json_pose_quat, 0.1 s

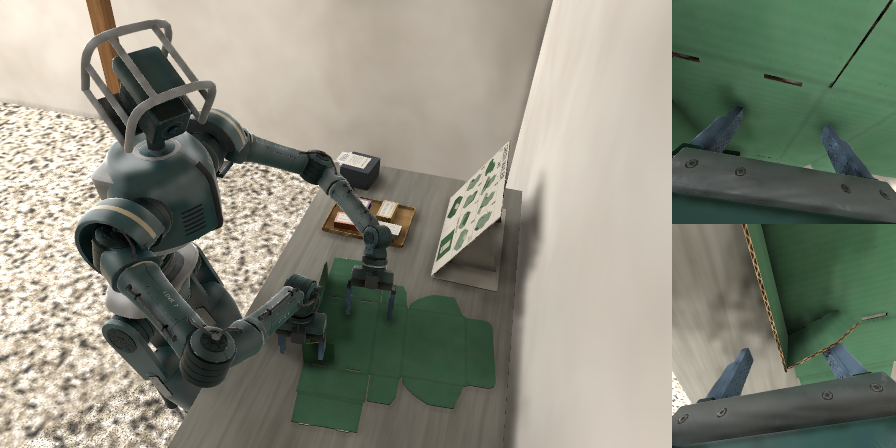R 392 -105 48, 0 0 -100, 100 9 0, 84. L 517 91 18, 5 -50 -86, 100 9 0, 100. Base. Camera 678 -942 1136, -19 76 -62, 97 26 2
{"right": {"position": [0.392, -0.105, 0.048], "rotation": [0.000, -0.675, -0.738, 0.002], "gripper": 0.084}, "left": {"position": [0.517, 0.091, 0.018], "rotation": [0.193, 0.651, 0.713, -0.175], "gripper": 0.100}, "base": [0.000, 0.000, 0.000]}

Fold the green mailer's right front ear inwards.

{"right": {"position": [0.386, -0.080, 0.048], "rotation": [0.000, -0.674, -0.739, 0.000]}, "left": {"position": [0.515, 0.091, 0.008], "rotation": [0.191, 0.651, 0.714, -0.172]}}
